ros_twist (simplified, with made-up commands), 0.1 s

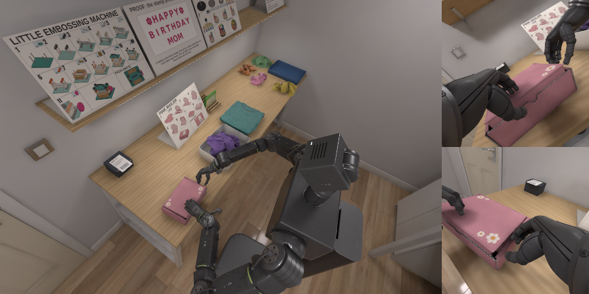R 503 -121 81, -14 48 -86, 98 20 -5, 24, tips 12 21 105, 18 57 105, 4 58 105, -11 58 103, -23 60 91. L 469 28 90, 30 -31 -90, -91 17 -36, 39, tips 12 -15 104, 18 -66 105, 3 -66 105, -11 -66 103, -23 -65 92. Base. Camera 247 430 1169, 20 -60 -77, -89 -45 12

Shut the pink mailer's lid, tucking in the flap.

right_twist: {linear: {x: 0.000, y: 0.000, z: 0.000}, angular: {x: 0.00, y: 0.00, z: 0.00}}
right_gripper: {position: 0.031}
right_thumb: {thumb_x: 0.000, thumb_y: 0.000, thumb_z: 0.000}
right_index: {index_x: 0.000, index_y: 0.000, index_z: 0.000}
right_middle: {middle_x: 0.000, middle_y: 0.000, middle_z: 0.000}
right_ring: {ring_x: 0.000, ring_y: 0.000, ring_z: 0.000}
right_little: {little_x: 0.000, little_y: 0.000, little_z: 0.000}
left_twist: {linear: {x: -0.016, y: -0.001, z: -0.060}, angular: {x: -0.01, y: 0.09, z: -0.02}}
left_gripper: {position: 0.039}
left_thumb: {thumb_x: 0.000, thumb_y: 0.000, thumb_z: 0.000}
left_index: {index_x: 0.000, index_y: 0.000, index_z: 0.000}
left_middle: {middle_x: 0.000, middle_y: 0.000, middle_z: 0.000}
left_ring: {ring_x: 0.011, ring_y: 0.018, ring_z: -0.010}
left_little: {little_x: 0.000, little_y: 0.000, little_z: 0.000}
cmd_vel: {linear: {x: 0.000, y: 0.000}, angular: {z: 0.00}}
